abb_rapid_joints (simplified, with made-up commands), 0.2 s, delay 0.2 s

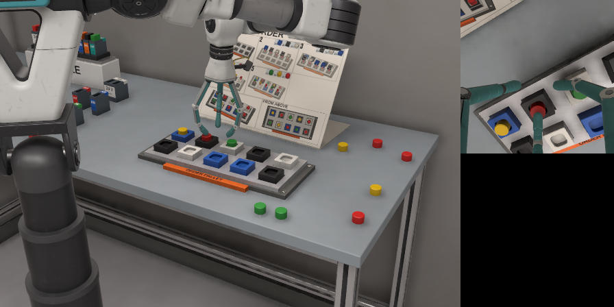R joints 34 71 -48 101 -105 77 33, 431 -358 56, 3 7 -100, -99 14 -2, 56, tips 0 -35 200, 30 17 199, -28 17 197. Torso joints 453. Base. Camera -938 -256 675, 89 -9 -45, -11 -99 -2
MoveAbsJ [33.7,70.9,-48.1,101.2,-105.4,77.3,32.7], v10, fine, tool0;
g_MoveTo 55.8;
Set_thumb [0.0,-35.3,199.8];
Set_index [30.0,17.0,199.0];
Set_middle [-28.1,17.5,197.3];
Set_torso [453.5];
Set_base [0.0,0.0,0.0];

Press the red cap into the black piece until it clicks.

MoveAbsJ [33.8,72.4,-47.8,102.6,-106.0,77.8,35.0], v40, fine, tool0;
g_MoveTo 59.4;
Set_thumb [0.0,-35.2,199.9];
Set_index [30.6,17.3,198.8];
Set_middle [-33.7,17.4,202.3];
Set_base [-0.1,0.0,0.0];
